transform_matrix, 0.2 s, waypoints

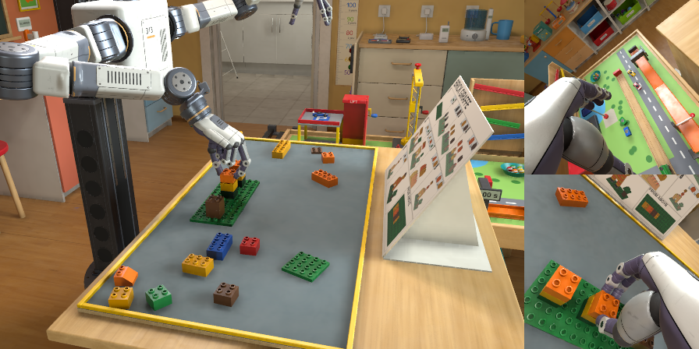R 470 -376 78, 0 0 -100, 100 -2 0, 25, tips 15 26 124, 24 66 125, 7 67 125, -10 43 56, -22 42 51. L 537 302 337, 0 0 -100, -100 0 0, 96, tips 15 12 123, 21 -106 124, 4 -106 125, -13 -107 122, -28 -104 102. Camera 807 -1339 517, -24 88 -40, 97 25 -1
right matrix: 0.023 1.000 -0.001 0.470 1.000 -0.023 -0.003 -0.376 -0.003 -0.001 -1.000 0.078; gripper: 0.025; thumb: 0.015 0.026 0.124; index: 0.024 0.066 0.125; middle: 0.007 0.067 0.125; ring: -0.010 0.043 0.056; little: -0.022 0.042 0.051
left matrix: 0.000 -1.000 0.000 0.537 -1.000 0.000 0.000 0.302 0.000 0.000 -1.000 0.337; gripper: 0.096; thumb: 0.015 0.012 0.123; index: 0.021 -0.106 0.124; middle: 0.004 -0.106 0.125; ring: -0.013 -0.107 0.122; little: -0.028 -0.104 0.102

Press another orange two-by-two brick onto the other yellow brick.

right matrix: 0.010 1.000 0.004 0.466 1.000 -0.009 -0.002 -0.375 -0.002 0.004 -1.000 0.059; gripper: 0.011; thumb: 0.018 0.057 0.112; index: 0.022 0.050 0.120; middle: 0.005 0.052 0.119; ring: -0.010 0.042 0.056; little: -0.021 0.040 0.053
left matrix: 0.000 -1.000 -0.001 0.538 -1.000 0.000 0.000 0.301 0.000 0.001 -1.000 0.336
